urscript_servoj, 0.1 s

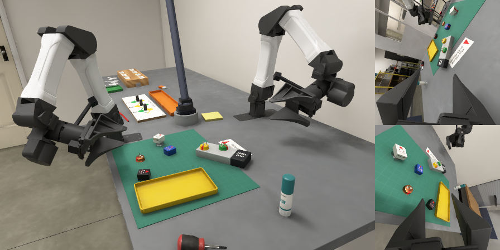R joints -36 15 124 80 28 -23, 270 -277 107, 28 89 -36, 42 23 88, 62. L joints -14 8 124 57 20 6, 310 197 124, 18 -92 -34, -32 27 -91, 75. Camera 984 -286 421, -88 26 -39, 30 95 -6
servoj([-0.6269, 0.2638, 2.1600, 1.4020, 0.4891, -0.4019]) # right
rq_move(44) # right
servoj([-0.2498, 0.1450, 2.1632, 0.9918, 0.3519, 0.1004]) # left
rq_move(0) # left

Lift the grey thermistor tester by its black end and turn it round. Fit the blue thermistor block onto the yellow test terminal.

servoj([-0.5607, 0.2291, 2.1600, 1.3899, 0.4996, -0.4591]) # right
rq_move(67) # right
servoj([-0.1818, 0.1492, 2.1163, 1.0280, 0.3788, 0.0034]) # left
